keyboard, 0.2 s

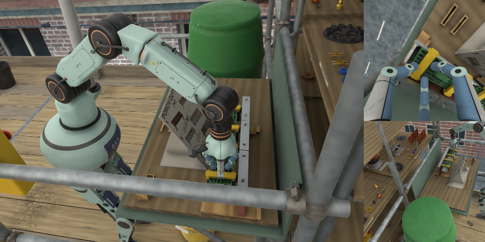R 49 681 552, -1 100 0, 11 0 99, 32, tips 0 -23 147, 21 12 146, -20 12 146. Base. Camera 879, -7 65 76, 99 11 0

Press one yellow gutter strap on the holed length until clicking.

> r1 s1 q7 x8 thumb 0 3 0 index -3 -1 0 middle 1 -1 0
